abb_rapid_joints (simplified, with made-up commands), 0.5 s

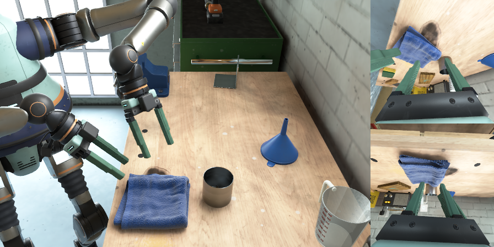R joints 81 9 -85 94 -125 58 -138, 488 148 99, 44 55 -71, -77 64 2, 40. L joints 118 56 -118 119 73 -68 74, 493 252 114, 50 5 -86, -13 99 -1, 65. Torso joints 336. Camera 1048 -87 652, -64 49 -58, 60 80 0
T_ROB_R: MoveAbsJ [81.4,8.8,-84.6,94.2,-125.2,58.3,-138.1], v10, fine, tool0;
T_ROB_R: g_MoveTo 40.5;
T_ROB_L: MoveAbsJ [117.9,56.1,-117.5,118.6,72.5,-68.1,73.5], v10, fine, tool0;
T_ROB_L: g_MoveTo 65.5;
Set_torso [336.3];

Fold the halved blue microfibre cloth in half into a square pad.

T_ROB_L: MoveAbsJ [114.7,70.1,-119.4,125.0,65.4,-52.5,52.2], v150, fine, tool0;
T_ROB_L: g_MoveTo 73.5;
